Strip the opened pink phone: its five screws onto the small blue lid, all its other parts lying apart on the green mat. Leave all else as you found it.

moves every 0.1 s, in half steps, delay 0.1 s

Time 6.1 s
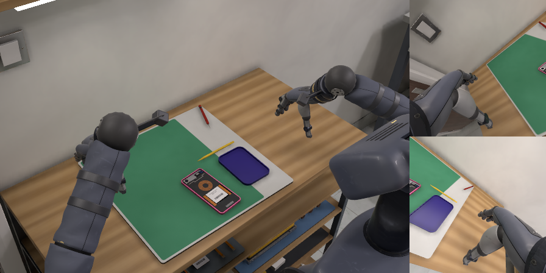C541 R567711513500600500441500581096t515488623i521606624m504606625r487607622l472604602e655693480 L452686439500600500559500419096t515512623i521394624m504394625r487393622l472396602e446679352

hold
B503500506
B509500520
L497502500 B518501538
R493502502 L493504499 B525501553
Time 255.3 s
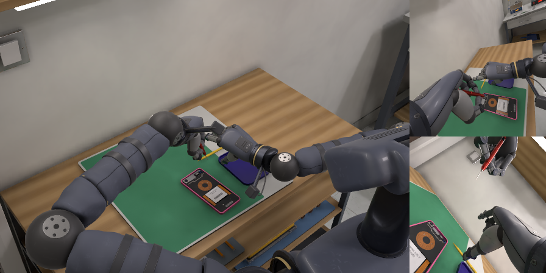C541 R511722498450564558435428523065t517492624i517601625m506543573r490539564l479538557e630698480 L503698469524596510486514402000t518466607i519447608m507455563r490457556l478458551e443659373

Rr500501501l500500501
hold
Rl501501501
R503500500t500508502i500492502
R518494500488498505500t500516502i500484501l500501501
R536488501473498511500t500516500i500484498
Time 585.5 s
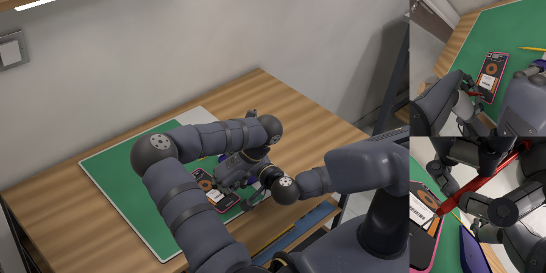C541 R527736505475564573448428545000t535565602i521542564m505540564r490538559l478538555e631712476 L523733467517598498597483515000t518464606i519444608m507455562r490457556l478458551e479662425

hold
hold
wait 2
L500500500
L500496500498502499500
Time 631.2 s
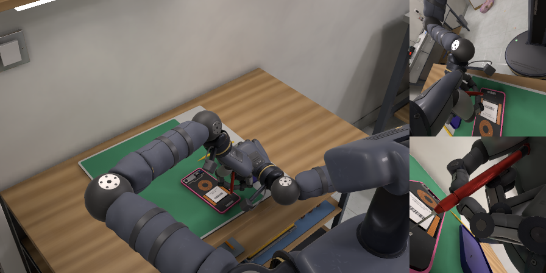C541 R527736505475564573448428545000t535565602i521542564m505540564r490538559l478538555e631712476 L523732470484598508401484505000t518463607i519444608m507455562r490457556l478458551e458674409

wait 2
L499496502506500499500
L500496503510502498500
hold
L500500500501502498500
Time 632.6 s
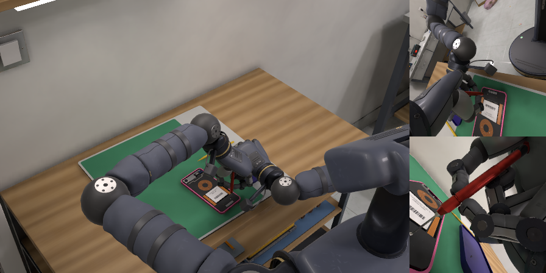C541 R527736505475564573448428545000t535565602i521542564m505540564r490538559l478538555e631712476 L523732470485598512401485500000t518463607i519444608m507455562r490457556l478458551e457675408

L500498500500498500500
hold
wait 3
R502498501 L500498500
R505498504 L500494500
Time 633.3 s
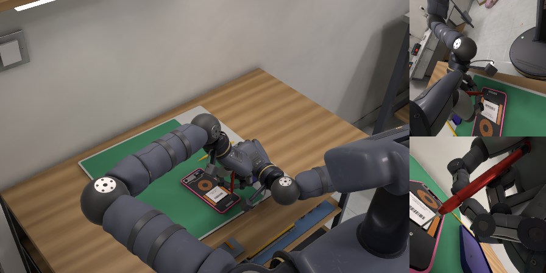C541 R527736505475564573448428545000t535565602i521542564m505540564r490538559l478538555e631712476 L523732470485598512401485499000t518463607i519444608m507455562r490457556l478458551e457675407

R509496508 L502490501502494501500
R512496510 L505488504502486501500
R514498514 L508492509500476500500e501480498
R517498517 L510496510500468500500
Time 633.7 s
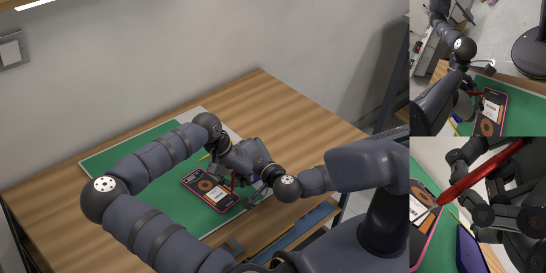C541 R529735506475564573448428545000t535565602i521542564m505540564r490538559l478538555e633711476 L523730471484598511401484494000t518463607i519444608m507455562r490457556l478458551e456673407

R519500518 L511498512500464500500
R516500516 L511500512500464500500
R514502514 L511500512500464500500
R513502513e512490502 L511498512500464500500
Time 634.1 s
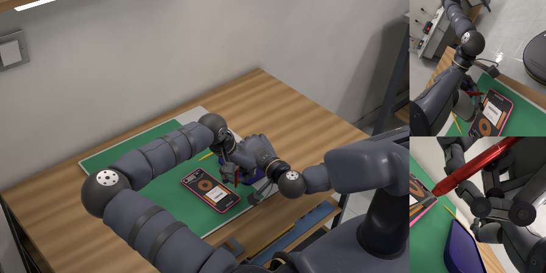C541 R532735510475564573448428545000t535565602i521542564m505540564r490538559l478538555e637710476 L525730473481598506406484469000t518463607i519444608m507455562r490457556l478458551e458669408

R511502509 L510500510500462500500
R508502506 L508500512500462500500
L510502510500464500500e512476507
L510504510500468500500
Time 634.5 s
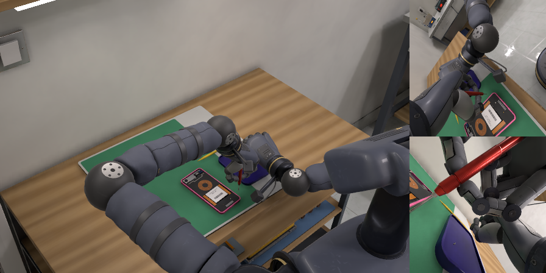C541 R535736512475564573448428545000t535565602i521542564m505540564r490538559l478538555e640709476 L527730476480598501419484444000t518463607i519444608m507455562r490457556l478458551e460666409

L505514507500482500500
L503520503500494500500
L500520500
L500514500
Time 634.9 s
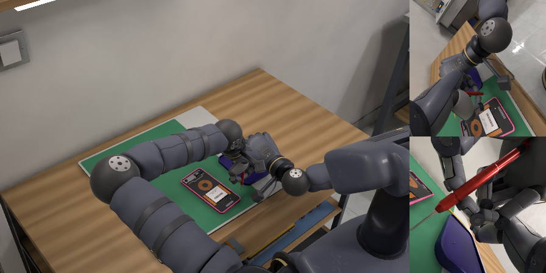C541 R535736512475564573448428545000t535565602i521542564m505540564r490538559l478538555e640709476 L529733477480598498428484432000t518463607i519444608m507455562r490457556l478458551e462664411

L498510499
L498508499
L498506499
L498506499
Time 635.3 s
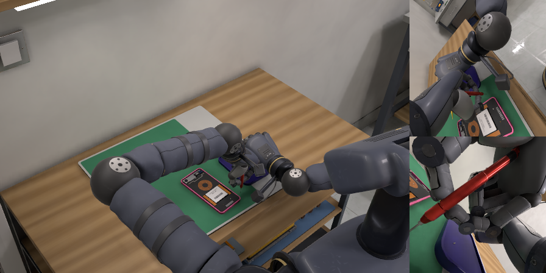C541 R535736512475564573448428545000t535565602i521542564m505540564r490538559l478538555e640709476 L529735477480598498428484432000t518463606i519444608m507455562r490457556l478458551e462665412

L500506500500500500500t500493496i501506496
Lt500492496i501507496
hold
hold
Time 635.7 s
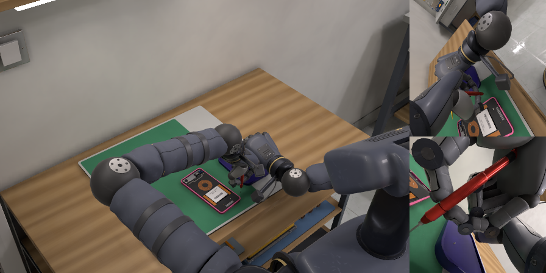C541 R535736512475564573448428545000t535565602i521542564m505540564r490538559l478538555e640709476 L529736477480598498428484432000t517463606i519444607m507455562r490457556l478458551e462666412

Lt501494497i501506497
Lt501495498i501504498
L500504497t501496498
L500506497498500499500i501503498m500500501
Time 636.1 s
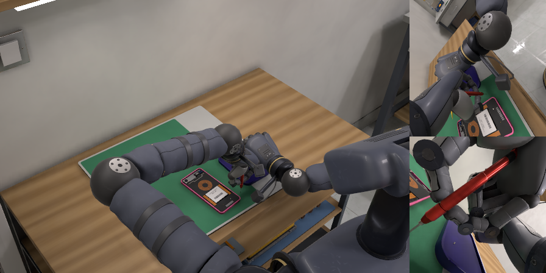C541 R535736512475564573448428545000t535565602i521542564m505540564r490538559l478538555e640709476 L529736477480598498428484432000t517463606i519444607m507455562r490457556l478458551e462666412

L501506496497500497500t500497498m500500502
Li500502499r500501501l500500501
L503506497497500497500t501497499m500500502r500501502l500501502
L503504497m500501502
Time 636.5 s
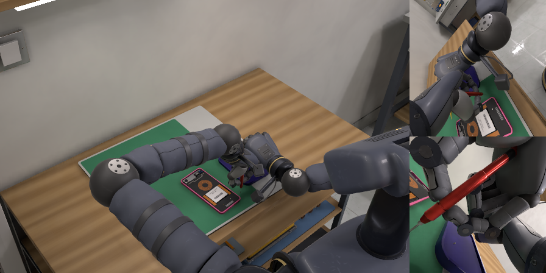C541 R535736512475564573448428545000t535565602i521542564m505540564r490538559l478538555e640709476 L529736477482598497428485432000t516463606i519444607m507455564r490458557l478459552e461666411

L503504497497500497500m500501502r500500502
L504504495m500501502l501500501
L504506495496500499500
hold
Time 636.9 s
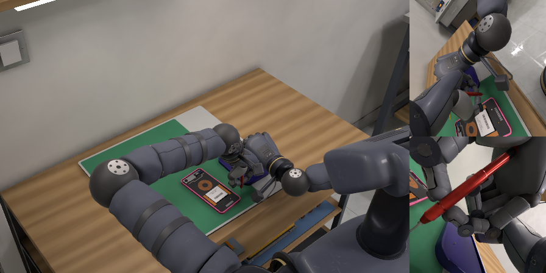C541 R535736512475564573448428545000t535565602i521542564m505540564r490538559l478538555e640709476 L529736476483598496428485432000t516464606i519444607m507456566r490458559l478459554e461667411

L504506495497500497500m500500501r500501501l500500501
L504506495497500497500
hold
hold
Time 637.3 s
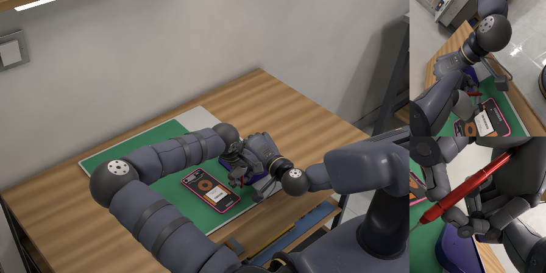C541 R535736512475564573448428545000t535565602i521542564m505540564r490538559l478538555e640709476 L529736476484599494428484432000t516464606i519444607m507456567r490459560l478459554e461667412

hold
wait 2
L504504495
L505506494497500497500
L505506494
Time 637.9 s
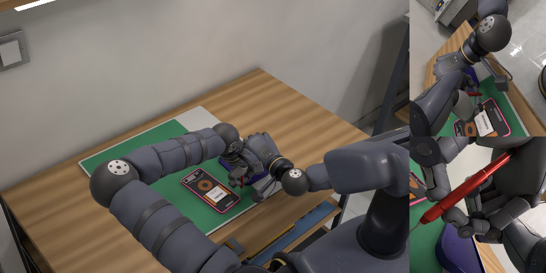C541 R535736512475564573448428545000t535565602i521542564m505540564r490538559l478538555e640709476 L529736476484599494428484432000t516464606i519444607m507456567r490459560l478459555e461667412

hold
hold
hold
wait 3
L505506494497502497500
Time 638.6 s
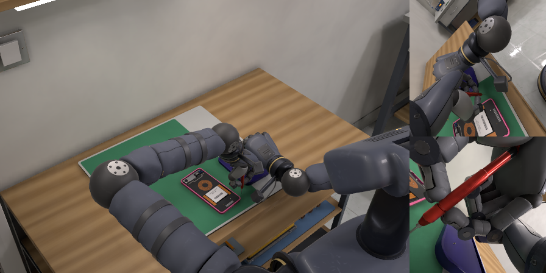C541 R535736512475564573448428545000t535565602i521542564m505540564r490538559l478538555e640709476 L530736476485599493428485432000t516464606i519443607m507456567r490459560l478459555e461667412

hold
L505506494496500499500
hold
hold
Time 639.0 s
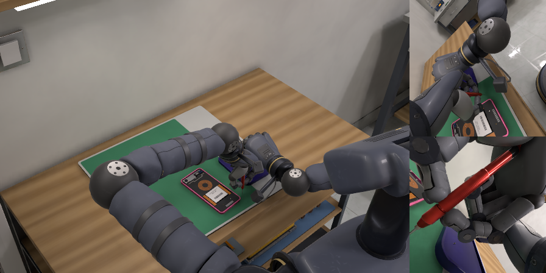C541 R535736512475564573448428545000t535565602i521542564m505540564r490538559l478538555e640709476 L530736475486599492428484432000t516464606i519443608m507456567r490459560l478459555e461668412

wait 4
L504504495498500499500
L505504494497500497500
hold
L504504495
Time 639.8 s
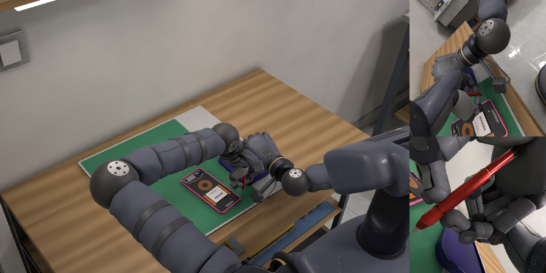C541 R535736512475564573448428545000t535565602i521542564m505540564r490538559l478538555e640709476 L531736475487599491428484432000t516464607i519443608m507456567r490459560l478459555e461668412

hold
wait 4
Lt504494497i501504498
Lt504492496i501505497m500499499r500499498l500500498
Lm500499498l500499498
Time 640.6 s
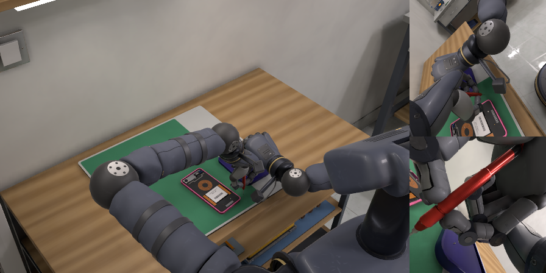C541 R535736512475564573448428545000t535565602i521542564m505540564r490538559l478538555e640709476 L531736475487599491428484432000t517464606i519443608m507456567r490459560l478459555e461668412

Lm500500497r500499497
Lm500500497l500499498
hold
Lr499499498
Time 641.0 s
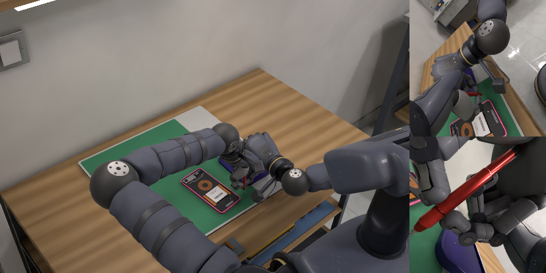C541 R535736512475564573448428545000t535565602i521542564m505540564r490538559l478538555e640709476 L531736475487599491428484432000t517464606i519443607m507456564r490458557l478458552e461668412

hold
L503502497
L503500497
L499498502
L495496506
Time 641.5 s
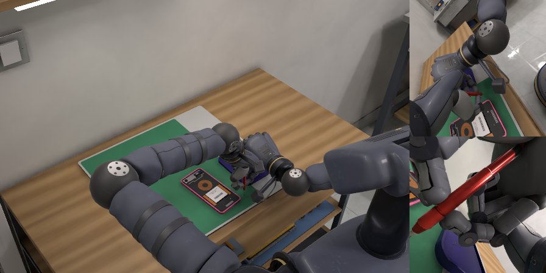C541 R535736512475564573448428545000t535565602i521542564m505540564r490538559l478538555e640709476 L531736475487599490428484432000t518463606i519443607m507455563r490457556l478458551e461668412

L492494509502500504500t501495498i501504499m500499499
L494492508504500511500i500503499m499500500r500500501
L499488504502502510500t500496498m500500501l501500501
L500484500m500501502r500501502l501501502e504482501
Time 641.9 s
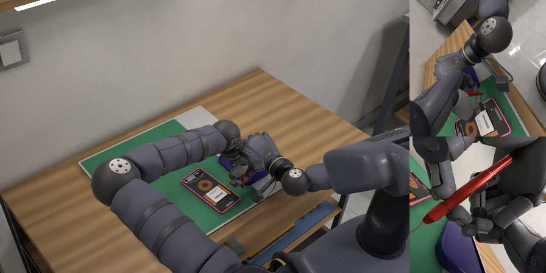C541 R535736512475564573448428545000t535565602i521542564m505540564r490538559l478538555e640709476 L529735476482598492429482433000t519463607i518443608m506455563r490457556l478458551e462667412

L500482500m500501502r500501502
L500484500m500500502
L500490500t501495497m500500501
L500496500i501504498r500500499
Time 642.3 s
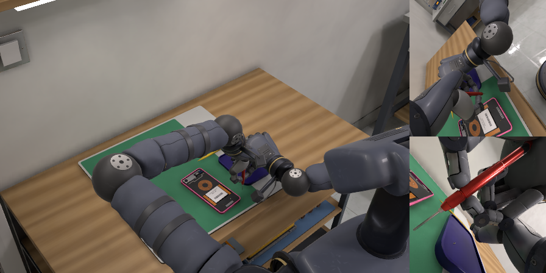C541 R535736512475564573448428545000t535565602i521542564m505540564r490538559l478538555e640709476 L529731476482598492428481433000t518463607i518443608m506456565r490458558l478459553e463664412

Lm500500499r500499499l500500499
Lr500499498
Lm500500498l500499499
hold
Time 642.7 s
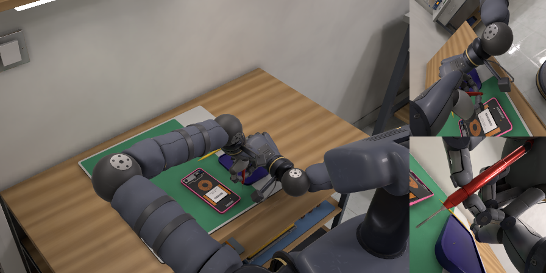C541 R535736512475564573448428545000t535565602i521542564m505540564r490538559l478538555e640709476 L529731476482598492428481433000t519463607i519443608m506456564r490457557l478459552e462664412

hold
L499500502508500506500
L497502503515500513500
L497504503518500515500
L496506505518500515500
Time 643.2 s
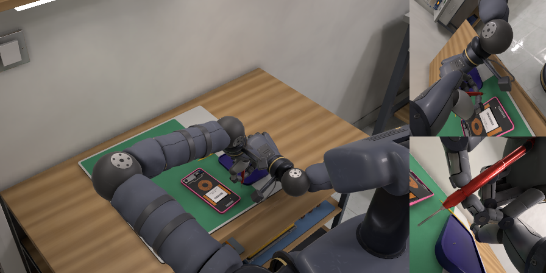C541 R535736512475564573448428545000t535565602i521542564m505540564r490538559l478538555e640709476 L529731477477597497429481432000t519463607i519443608m506456563r490457557l478458552e463662412

L496506505517500514500
L496504505517500514500
L496504505517500517500
L496504502517500517500
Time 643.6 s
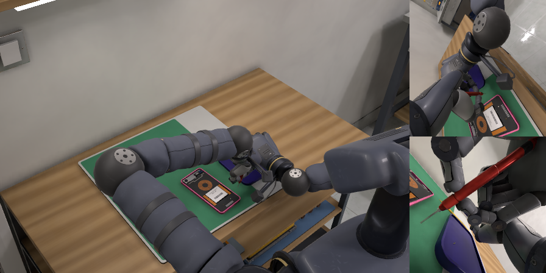C541 R535736512475564573448428545000t535565602i521542564m505540564r490538559l478538555e640709476 L528732479467594510431483429000t519463607i519443608m506456563r490457557l478458552e464660413

L497504503517502514500e509492505
L496506505517502514500
L496508502514500511500
L496510502509500508500
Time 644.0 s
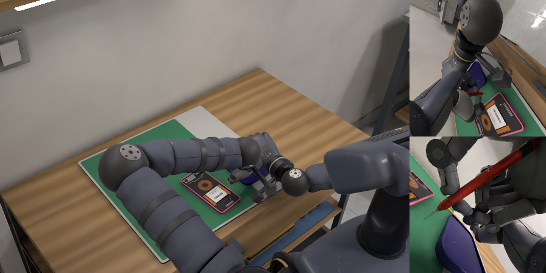C541 R535736512475564573448428545000t535565602i521542564m505540564r490538559l478538555e640709476 L526733480456587522433484428000t519463607i519443608m506456563r490457557l478458552e466659414

L499510502
L500508500
L500506500t500494497
L500504500
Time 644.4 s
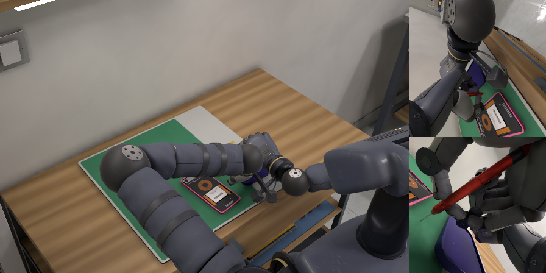C541 R535736512475564573448428545000t535565602i521542564m505540564r490538559l478538555e640709476 L526735480453585526433485427000t519463607i519443608m506456563r490457557l478458552e466660415

L500504500498500499500t499496498i500503499
Lt500495497i500504498m500500501
L498504499497498497500t501494497
Li501505498m500499500
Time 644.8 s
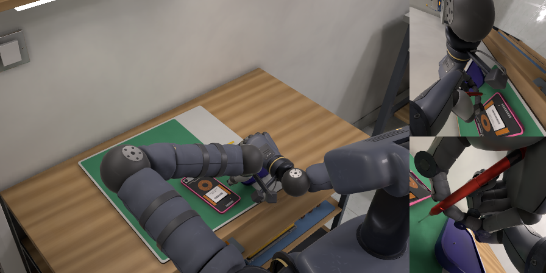C541 R535736512475564573448428545000t535565602i521542564m505540564r490538559l478538555e640709476 L526736480454585525433485427000t517463607i519443608m506456563r490457557l478458552e466661415

L501504498497500497500t502493496l500500499
L501504498497500497500
L500504497m500500499
hold
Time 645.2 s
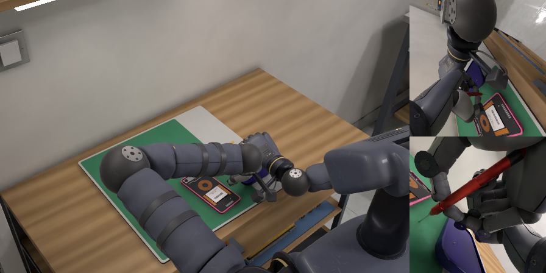C541 R535736512475564573448428545000t535565602i521542564m505540564r490538559l478538555e640709476 L526736480455586524433485427000t517463606i519443608m506455563r490457557l478458551e466661415

hold
hold
hold
Lt502494497i501504498r500499499
Lt502495498i501503499l501500500
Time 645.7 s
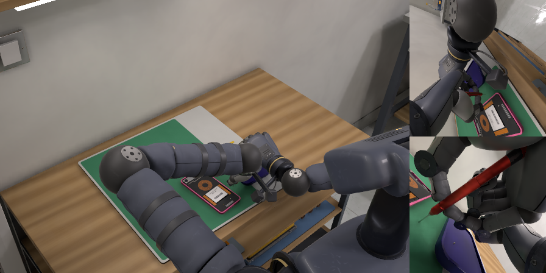C541 R535736512475564573448428545000t535565602i521542564m505540564r490538559l478538555e640709476 L526736480455586523433485427000t517463606i519443608m506455563r490457556l478458551e466661415

L501504498496500499500t501496498i500502499m500501501r500500501l501500501
Lm500501503r500501502l501501502
L503504497497500497500t502497498i500502499m500501504r500502503l501501503
Lm500500504r500501503
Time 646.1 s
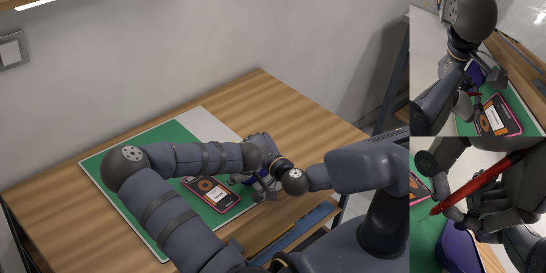C541 R535736512475564573448428545000t535565602i521542564m505540564r490538559l478538555e640709476 L526736480455587522433484427000t516463606i518443608m506456564r490457558l478459552e466661415

Lt502497499m500500503r500501503l500501502
Lm500500503l500501502
L501504498498500499500t501497499i500501500r500501502
Lm500500502l501500502
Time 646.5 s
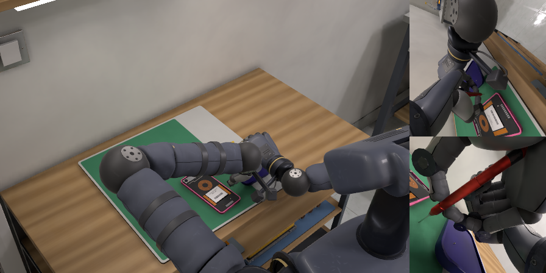C541 R535736512475564573448428545000t535565602i521542564m505540564r490538559l478538555e640709476 L526736480456587522433484427000t517464607i518443608m506456568r490459561l478460555e466661415

Lt501497499
Lr500500501
Lm500501501
hold
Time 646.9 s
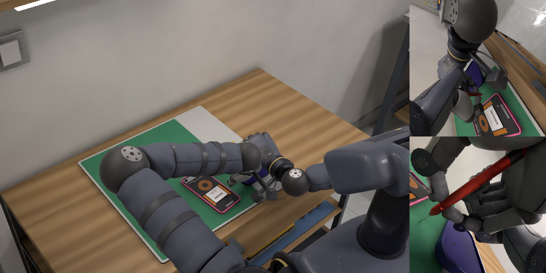C541 R535736512475564573448428545000t535565602i521542564m505540564r490538559l478538555e640709476 L526736480456587522433484427000t517464607i518443608m506456569r490459562l479460556e466661415

Lm500500502
hold
hold
L501504498498500499500
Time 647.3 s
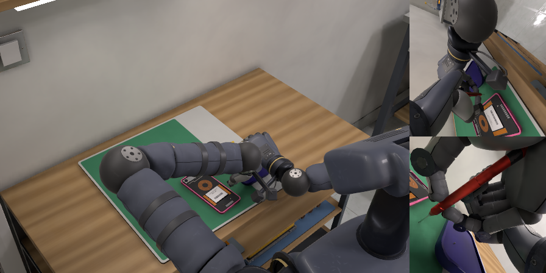C541 R535736512475564573448428545000t535565602i521542564m505540564r490538559l478538555e640709476 L526736480456587522433484427000t517464607i518443608m506456571r490459562l479460557e466661415

L501504498497500497500
L501504498495500496500r500500501
L501504498
L501504498
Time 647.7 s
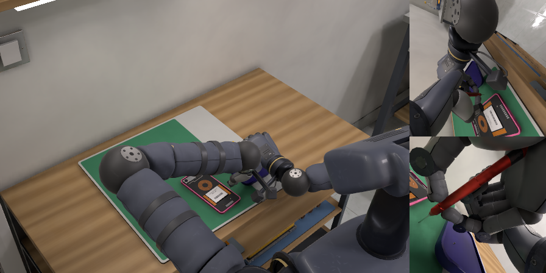C541 R535736512475564573448428545000t535565602i521542564m505540564r490538559l478538555e640709476 L527736480457588520433484427000t517464607i518443608m506456571r490459563l479460557e466661415

L501504498498500499500
hold
hold
Lt501497499
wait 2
L501504498498500499500
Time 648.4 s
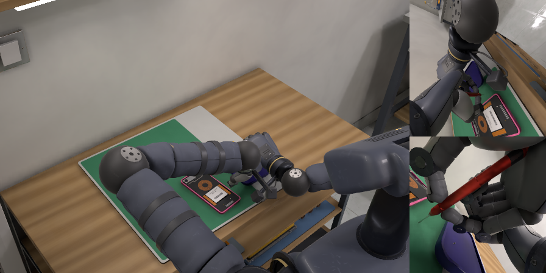C541 R535736512475564573448428545000t535565602i521542564m505540564r490538559l478538555e640709476 L527736479458588520433484427000t517464607i518443608m506456571r490459563l479460557e466661415

L501504498497500497500
L501504498
hold
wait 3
Lt502495497i501503498m500501500
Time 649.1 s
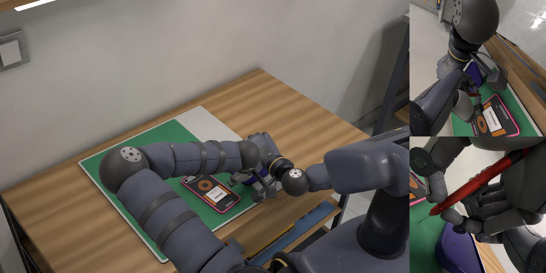C541 R535736512475564573448428545000t535565602i521542564m505540564r490538559l478538555e640709476 L527736479458589519433484428000t517464607i518443608m506456571r490459563l479460557e466661415

Lt502492496i501506497m500500498r500500497l500500498
Li501506496m500500497
Ll500500498
Li501506497m500500497r500500497l500499498
